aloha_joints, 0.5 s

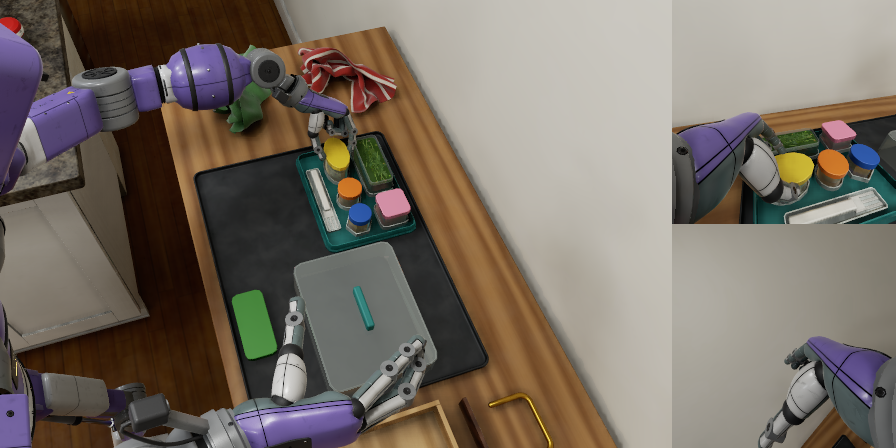R joints 68 68 -6 139 -128 67 -53, 461 -208 1378, 65 75 -13, 76 -64 7, 96, tips 15 -12 123, 21 106 124, 4 106 125, -13 107 122. L joints 73 47 -48 54 96 -47 -2, 641 330 937, 5 -52 -85, -100 -5 -3, 30, tips 15 -15 124, 16 -75 126, 7 -45 63, -11 -43 56. Torso joints 479. Base. Camera 361 -394 1897, 20 49 -85, 95 -32 4
[1.275, 0.825, -0.840, 0.948, 1.668, -0.826, -0.029, 0.31, 0.015, -0.015, 0.124, 0.016, -0.075, 0.126, 0.007, -0.045, 0.063, -0.011, -0.043, 0.056, 1.184, 1.194, -0.101, 2.428, -2.237, 1.177, -0.927, 1.00, 0.015, -0.012, 0.123, 0.021, 0.106, 0.124, 0.004, 0.106, 0.125, -0.013, 0.107, 0.122, 0.479, 0.000, 0.000, 0.000]

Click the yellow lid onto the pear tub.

[1.276, 0.823, -0.850, 0.946, 1.648, -0.809, 0.003, 0.15, 0.018, -0.042, 0.119, 0.018, -0.049, 0.119, 0.007, -0.045, 0.063, -0.011, -0.043, 0.056, 1.183, 1.194, -0.099, 2.427, -2.236, 1.175, -0.927, 1.00, 0.015, -0.012, 0.123, 0.021, 0.106, 0.124, 0.004, 0.106, 0.125, -0.013, 0.107, 0.122, 0.479, 0.000, 0.000, 0.000]
